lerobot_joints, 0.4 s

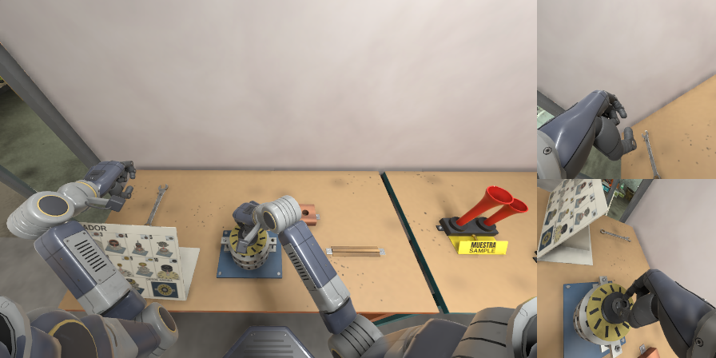R joints -38 14 5 96 9 -74 -16, 417 69 192, 0 0 -100, 65 76 0, 7, tips 15 32 125, 15 62 125, 7 45 62, -10 43 56, -22 42 51. L joints 31 17 11 110 35 -78 -35, 493 390 331, 41 0 -91, -91 0 -41, 9, tips 17 -30 106, 18 -64 108, 7 -44 74, -10 -40 66, -21 -39 60. Torso joints 803. Base. Head 0 50. Camera 110 1 810, 64 0 -77, 0 -100 0
{"right_j1.pos": -37.6, "right_j2.pos": 14.0, "right_j3.pos": 4.5, "right_j4.pos": 96.1, "right_j5.pos": 9.0, "right_j6.pos": -74.4, "right_j7.pos": -16.3, "right_grip.pos": 7, "right_thumb_x.pos": 15.2, "right_thumb_y.pos": 31.7, "right_thumb_z.pos": 124.6, "right_index_x.pos": 15.5, "right_index_y.pos": 61.7, "right_index_z.pos": 125.3, "right_middle_x.pos": 6.8, "right_middle_y.pos": 45.1, "right_middle_z.pos": 62.2, "right_ring_x.pos": -10.0, "right_ring_y.pos": 43.3, "right_ring_z.pos": 55.9, "right_little_x.pos": -21.8, "right_little_y.pos": 41.7, "right_little_z.pos": 51.1, "left_j1.pos": 31.4, "left_j2.pos": 17.1, "left_j3.pos": 11.3, "left_j4.pos": 109.7, "left_j5.pos": 35.0, "left_j6.pos": -77.8, "left_j7.pos": -35.5, "left_grip.pos": 10, "left_thumb_x.pos": 17.5, "left_thumb_y.pos": -29.8, "left_thumb_z.pos": 106.3, "left_index_x.pos": 17.9, "left_index_y.pos": -64.2, "left_index_z.pos": 108.2, "left_middle_x.pos": 6.5, "left_middle_y.pos": -43.9, "left_middle_z.pos": 74.2, "left_ring_x.pos": -9.7, "left_ring_y.pos": -40.2, "left_ring_z.pos": 66.3, "left_little_x.pos": -21.2, "left_little_y.pos": -39.4, "left_little_z.pos": 59.6, "t1.pos": 803.3, "forward.pos": 0.0, "left.pos": 0.0, "turn_left.pos": 0.0, "pan.pos": 0.1, "tilt.pos": 49.9}

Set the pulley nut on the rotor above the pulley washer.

{"right_j1.pos": -37.5, "right_j2.pos": 13.6, "right_j3.pos": 4.5, "right_j4.pos": 95.7, "right_j5.pos": 9.1, "right_j6.pos": -73.5, "right_j7.pos": -16.5, "right_grip.pos": 0, "right_thumb_x.pos": 16.2, "right_thumb_y.pos": 43.9, "right_thumb_z.pos": 121.3, "right_index_x.pos": 17.1, "right_index_y.pos": 50.9, "right_index_z.pos": 122.3, "right_middle_x.pos": 6.8, "right_middle_y.pos": 45.1, "right_middle_z.pos": 62.1, "right_ring_x.pos": -10.2, "right_ring_y.pos": 43.6, "right_ring_z.pos": 55.6, "right_little_x.pos": -21.5, "right_little_y.pos": 41.6, "right_little_z.pos": 51.2, "left_j1.pos": 31.4, "left_j2.pos": 17.1, "left_j3.pos": 11.3, "left_j4.pos": 109.7, "left_j5.pos": 35.0, "left_j6.pos": -77.8, "left_j7.pos": -35.5, "left_grip.pos": 10, "left_thumb_x.pos": 17.4, "left_thumb_y.pos": -29.6, "left_thumb_z.pos": 106.4, "left_index_x.pos": 17.9, "left_index_y.pos": -64.3, "left_index_z.pos": 108.1, "left_middle_x.pos": 6.5, "left_middle_y.pos": -43.9, "left_middle_z.pos": 74.3, "left_ring_x.pos": -10.4, "left_ring_y.pos": -40.3, "left_ring_z.pos": 66.2, "left_little_x.pos": -20.8, "left_little_y.pos": -39.9, "left_little_z.pos": 59.6, "t1.pos": 803.3, "forward.pos": 0.1, "left.pos": 0.0, "turn_left.pos": 0.0, "pan.pos": 0.1, "tilt.pos": 49.9}
